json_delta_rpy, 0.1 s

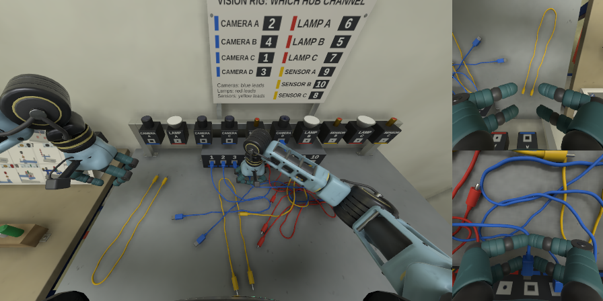R 466 -96 37, 1 -1 -100, -4 100 -1, 0, tips 19 -5 107, 19 6 108, -19 13 108, -19 -12 107. L 346 288 236, -1 0 -100, 0 100 0, 25, tips 19 21 109, 19 -21 109, -19 -21 109, -19 21 109. Base. Head 0 47. Camera 134 2 575, 68 0 -73, 0 -100 0

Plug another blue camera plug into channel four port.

{"right": {"position": {"x": 3.7, "y": 0.6, "z": -1.2}}}
